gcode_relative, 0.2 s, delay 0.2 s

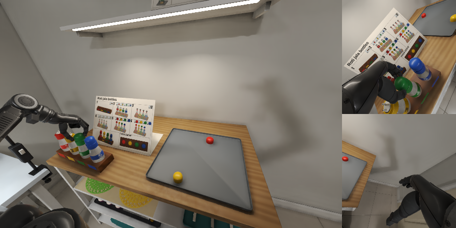R 446 -158 408, 0 0 -100, 100 0 0, 96, tips 15 -12 123, 21 106 124, 4 106 125, -13 107 122, -28 104 102. L 183 724 164, 0 0 -100, -100 9 0, 35, tips 15 -21 124, 24 -71 125, 6 -71 125, -10 -43 56, -22 -42 51. Base. Camera 120 60 513, 65 58 -48, 63 -77 -7

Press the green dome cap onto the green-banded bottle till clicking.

T1 G91 G1 X0.2 Y0.4 Z0.0
T2 G91 G1 X-0.3 Y0.0 Z1.7 A0.0 B0.0 C0.0 S46.5
T2 M100 (thumb) 0.0 6.1 0.1
T2 M100 (index) 0.0 -5.1 0.0
T2 M100 (middle) 0.0 -5.2 0.0
